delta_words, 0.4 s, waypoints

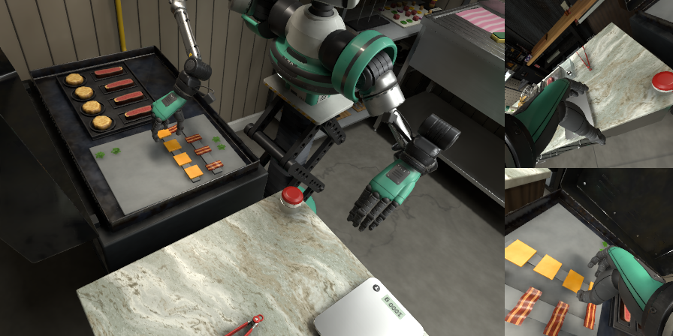R -149 790 854, 0 100 -1, -82 -1 -57, 36, tips 15 11 125, 15 81 125, 6 43 75, -10 40 66, -21 39 60. L 363 655 533, 0 100 0, 76 0 65, 96, tips 15 12 123, 21 -106 124, 4 -106 125, -13 -107 122, -28 -104 102. Base. Camera 848, 10 72 69, 99 -14 0

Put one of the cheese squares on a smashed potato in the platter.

R right 14 down 3 near 4 tipaway 0 close 1t500500500i500500500m500500500r500500500l500500500 L right 0 B500500500
